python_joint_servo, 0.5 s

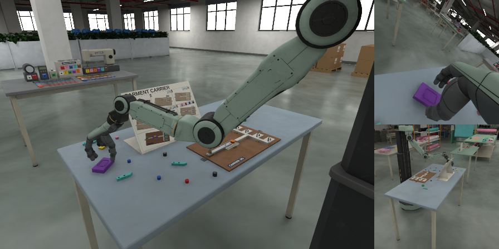R joints -34 33 71 9 -68 -14, 640 436 900, -1 0 -100, 68 73 -1, 65, tips 19 14 149, 31 98 150, 8 98 150, -13 48 79. Torso joints 691. Base. Camera -221 556 1387, 78 -49 -40, -53 -85 0
arm.servo_j([-0.595, 0.578, 1.234, 0.150, -1.193, -0.236])
arm.gripper.move(0.065)
arm.move_thumb(0.019, 0.014, 0.149)
arm.move_index(0.031, 0.098, 0.150)
arm.move_middle(0.008, 0.098, 0.150)
arm.move_ring(-0.013, 0.048, 0.079)
torso.move(0.691)
base.move(0.000, 0.000, 0.000)

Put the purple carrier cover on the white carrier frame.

arm.servo_j([-0.595, 0.578, 1.223, 0.145, -1.168, -0.236])
arm.gripper.move(0.063)
arm.move_thumb(0.019, 0.015, 0.149)
arm.move_index(0.031, 0.097, 0.150)
base.move(0.000, 0.000, 0.001)
